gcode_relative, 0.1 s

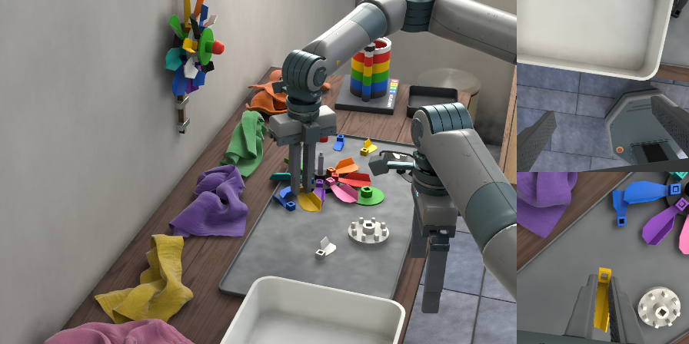R 674 -211 118, 0 0 -100, -90 -43 0, 15. L 492 232 227, 0 0 -100, 0 -100 0, 128. Camera 720 1312 1048, 2 -86 -51, -100 -3 0

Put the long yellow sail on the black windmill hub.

T1 G91 G1 X3.1 Y-20.4 Z2.2 A0.1 B0.2 C9.9 S0.0
T2 G91 G1 X0.1 Y-0.1 Z0.0
